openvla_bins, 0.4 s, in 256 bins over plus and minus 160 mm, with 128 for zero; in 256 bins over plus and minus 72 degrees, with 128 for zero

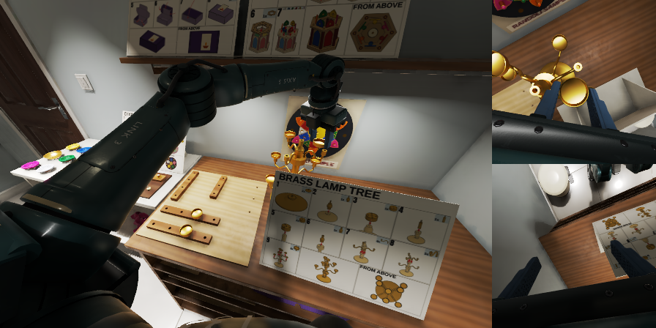R 498 96 107, 0 83 56, -91 -24 35, 110. L 234 -74 518, 27 64 71, 55 51 -67, 42. Base. Head 25 35. Camera 556, 0 -82 -57

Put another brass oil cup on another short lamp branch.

128 128 128 128 128 128 255 131 128 129 128 127 127 75 128 128 128 128 128
